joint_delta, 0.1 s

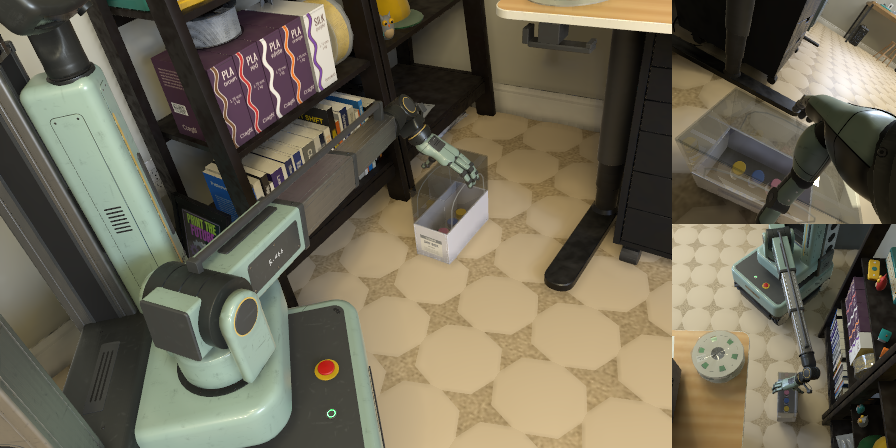R joints -58 82 217 217 -38 -84 110, 598 652 222, 10 10 -99, 71 -71 0, 96, tips 15 -33 110, 21 128 109, 4 126 112, -13 126 108. Torso joints 33. Camera 311 -659 1161, -3 79 -62, 98 -10 -17

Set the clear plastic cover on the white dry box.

R499519498498501485489500t500496496i500502499m500504496r500505496
